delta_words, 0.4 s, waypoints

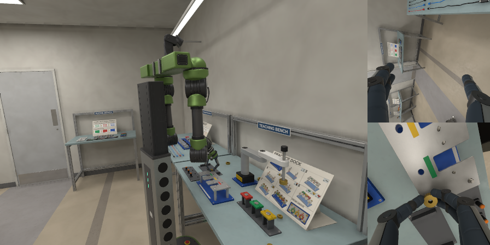R 183 599 1382, -3 100 0, -100 -3 9, 15, tips 0 -16 143, 12 12 145, -12 20 146. L -338 388 1831, -38 58 72, 27 82 -51, 126, tips 0 75 145, 12 -74 147, -12 -74 147. Base. Camera 1522, -1 16 99, 100 6 0

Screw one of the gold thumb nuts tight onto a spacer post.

R left 1 up 1 away 3 cw 32 close 15t500527485i500485492m500470486 L right 0 tipaway 0 B500500500
